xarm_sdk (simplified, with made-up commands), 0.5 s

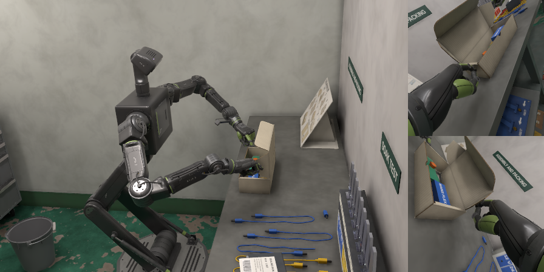R 556 -225 114, 49 15 -86, 52 74 43, 0, tips 33 78 94, 29 109 121, 5 40 64, -10 38 58, -22 37 55. L 466 223 39, 24 -23 -94, -70 63 -34, 0, tips 33 -78 95, 29 -110 121, 5 -40 64, -10 -37 59, -22 -37 55. Base. Camera 752 -1745 992, -23 89 -40, 97 22 -7
right.set_servo_cartesian([555.8, -224.7, 114.4, 153.4, 16.5, 136.5])
right.set_gripper_position(0)
right.move_thumb(32.9, 77.8, 94.2)
right.move_index(28.9, 109.5, 121.5)
right.move_middle(5.1, 40.3, 63.6)
right.move_ring(-9.5, 38.0, 58.2)
right.move_little(-22.0, 37.4, 54.5)
left.set_servo_cartesian([466.1, 223.4, 39.2, -160.3, -0.6, -132.1])
left.set_gripper_position(0)
left.move_thumb(33.0, -78.2, 94.6)
left.move_index(28.6, -109.5, 121.4)
left.move_middle(5.2, -40.0, 64.0)
left.move_ring(-9.6, -37.2, 58.7)
left.move_little(-22.1, -37.1, 54.5)
base.move(0.0, 0.0, 0.0)

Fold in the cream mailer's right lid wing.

right.set_servo_cartesian([579.3, -183.3, 119.0, 152.6, 16.1, 153.0])
right.move_thumb(32.9, 78.0, 94.8)
right.move_index(30.1, 112.3, 119.7)
right.move_middle(5.1, 40.4, 63.5)
right.move_ring(-9.6, 38.0, 58.2)
right.move_little(-21.5, 37.5, 54.8)
left.set_servo_cartesian([465.9, 222.9, 39.2, -160.3, -0.6, -132.2])
left.move_thumb(33.0, -78.5, 94.6)
left.move_index(29.9, -110.8, 120.8)
left.move_middle(5.2, -39.7, 64.2)
left.move_ring(-9.6, -37.3, 58.6)
left.move_little(-22.0, -37.1, 54.5)
